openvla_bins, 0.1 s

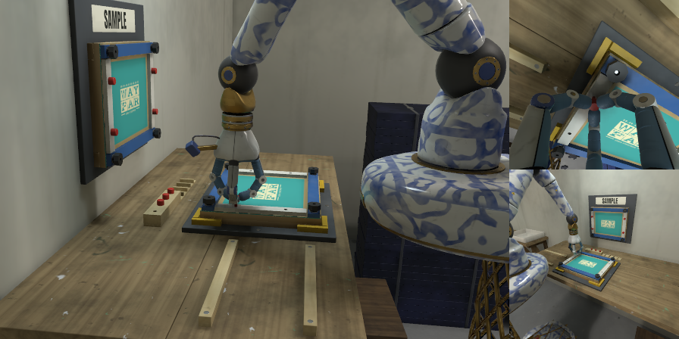R -37 65 995, -3 96 27, 10 -27 96, 9, tips 0 -13 131, 11 6 131, -11 7 132. Base. Camera 384, 3 -96 -27

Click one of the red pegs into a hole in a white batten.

128 130 129 128 128 128 0 128 128 128 128 128 128 128 128 128 128 128 128
